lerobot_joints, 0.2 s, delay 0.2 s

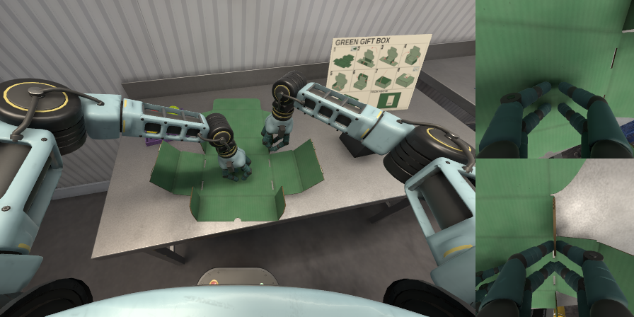R joints 75 28 -79 78 -103 90 -42, 540 -125 75, 0 3 -100, 0 -100 -3, 0, tips 19 -6 130, 19 7 130, -19 4 130, -19 -5 130. L joints 95 19 -119 93 -80 49 -21, 451 -7 21, 0 -26 -97, 1 -97 26, 10, tips 19 13 131, 19 -13 131, -19 -13 131, -19 13 131. Torso joints 671. Base. Head 0 54. Camera 124 -1 562, 59 0 -81, 0 -100 0
{"right_j1.pos": 74.5, "right_j2.pos": 28.1, "right_j3.pos": -78.5, "right_j4.pos": 78.3, "right_j5.pos": -103.2, "right_j6.pos": 89.7, "right_j7.pos": -41.5, "right_grip.pos": 0, "right_thumb_x.pos": 18.7, "right_thumb_y.pos": -5.6, "right_thumb_z.pos": 129.6, "right_index_x.pos": 18.6, "right_index_y.pos": 6.6, "right_index_z.pos": 130.3, "right_middle_x.pos": -18.6, "right_middle_y.pos": 4.2, "right_middle_z.pos": 130.1, "right_ring_x.pos": -18.6, "right_ring_y.pos": -5.1, "right_ring_z.pos": 130.0, "left_j1.pos": 95.3, "left_j2.pos": 18.7, "left_j3.pos": -118.7, "left_j4.pos": 92.7, "left_j5.pos": -79.9, "left_j6.pos": 48.6, "left_j7.pos": -21.0, "left_grip.pos": 9, "left_thumb_x.pos": 18.6, "left_thumb_y.pos": 12.9, "left_thumb_z.pos": 130.7, "left_index_x.pos": 18.6, "left_index_y.pos": -13.1, "left_index_z.pos": 130.7, "left_middle_x.pos": -18.6, "left_middle_y.pos": -12.9, "left_middle_z.pos": 130.7, "left_ring_x.pos": -18.6, "left_ring_y.pos": 12.6, "left_ring_z.pos": 130.7, "t1.pos": 671.2, "forward.pos": 0.0, "left.pos": 0.0, "turn_left.pos": 0.0, "pan.pos": 0.1, "tilt.pos": 54.1}

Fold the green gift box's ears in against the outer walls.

{"right_j1.pos": 73.8, "right_j2.pos": 29.9, "right_j3.pos": -81.1, "right_j4.pos": 89.1, "right_j5.pos": -106.2, "right_j6.pos": 92.5, "right_j7.pos": -29.9, "right_grip.pos": 0, "right_thumb_x.pos": 18.6, "right_thumb_y.pos": 18.0, "right_thumb_z.pos": 113.9, "right_index_x.pos": 18.6, "right_index_y.pos": -29.8, "right_index_z.pos": 101.8, "right_middle_x.pos": -18.6, "right_middle_y.pos": -30.5, "right_middle_z.pos": 101.1, "right_ring_x.pos": -18.6, "right_ring_y.pos": 29.5, "right_ring_z.pos": 102.0, "left_j1.pos": 94.3, "left_j2.pos": 18.6, "left_j3.pos": -119.3, "left_j4.pos": 92.3, "left_j5.pos": -80.4, "left_j6.pos": 47.8, "left_j7.pos": -21.2, "left_grip.pos": 23, "left_thumb_x.pos": 18.6, "left_thumb_y.pos": 13.0, "left_thumb_z.pos": 130.6, "left_index_x.pos": 18.6, "left_index_y.pos": -29.1, "left_index_z.pos": 135.6, "left_middle_x.pos": -18.6, "left_middle_y.pos": -30.6, "left_middle_z.pos": 135.0, "left_ring_x.pos": -18.6, "left_ring_y.pos": 13.0, "left_ring_z.pos": 130.9, "t1.pos": 670.0, "forward.pos": 0.0, "left.pos": 0.0, "turn_left.pos": 0.0, "pan.pos": 0.2, "tilt.pos": 54.1}
